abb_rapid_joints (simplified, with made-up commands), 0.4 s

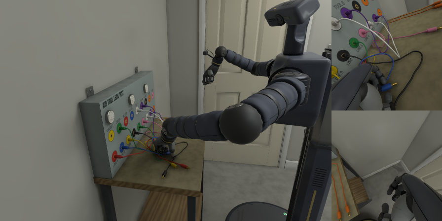R joints 56 70 -35 119 79 -97 91, 467 -302 1050, -8 52 -85, 70 -58 -42, 11, tips 17 28 106, 17 66 108, 6 43 74, -10 40 66, -22 39 60. L joints 87 71 -110 106 93 -32 -4, 499 280 862, -8 -10 -99, -80 59 0, 11, tips 18 -28 106, 18 -65 108, 6 -43 74, -10 -40 66, -21 -39 60. Torso joints 681. Base. Camera 170 988 1369, 40 -85 -35, -91 -41 -5
T_ROB_R: MoveAbsJ [55.5,70.0,-34.9,119.0,79.0,-96.7,90.7], v10, fine, tool0;
T_ROB_R: g_MoveTo 11.0;
T_ROB_R: Set_thumb [17.5,28.5,106.5];
T_ROB_R: Set_index [17.5,65.5,107.7];
T_ROB_R: Set_middle [6.4,43.4,74.1];
T_ROB_R: Set_ring [-9.6,40.1,66.4];
T_ROB_R: Set_little [-21.6,38.8,59.6];
T_ROB_L: MoveAbsJ [87.5,70.7,-110.2,105.9,93.3,-31.8,-4.4], v10, fine, tool0;
T_ROB_L: g_MoveTo 10.9;
T_ROB_L: Set_thumb [17.6,-28.4,106.0];
T_ROB_L: Set_index [17.6,-65.4,107.6];
T_ROB_L: Set_middle [6.4,-43.2,74.4];
T_ROB_L: Set_ring [-9.5,-40.1,66.4];
T_ROB_L: Set_little [-21.5,-39.2,59.8];
Set_torso [681.1];
Set_base [0.0,0.0,0.0];

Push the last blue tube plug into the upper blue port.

T_ROB_R: g_MoveTo 10.8;
T_ROB_R: Set_thumb [17.4,28.5,106.5];
T_ROB_R: Set_index [17.4,65.2,107.6];
T_ROB_R: Set_middle [6.3,43.3,73.9];
T_ROB_R: Set_little [-21.4,38.7,59.6];
T_ROB_L: MoveAbsJ [87.1,70.6,-110.1,105.4,93.7,-31.6,-5.2], v10, fine, tool0;
T_ROB_L: g_MoveTo 10.7;
T_ROB_L: Set_thumb [17.6,-28.2,106.1];
T_ROB_L: Set_index [17.5,-65.5,107.6];
T_ROB_L: Set_ring [-9.5,-40.1,66.5];
T_ROB_L: Set_little [-21.3,-39.0,60.2];
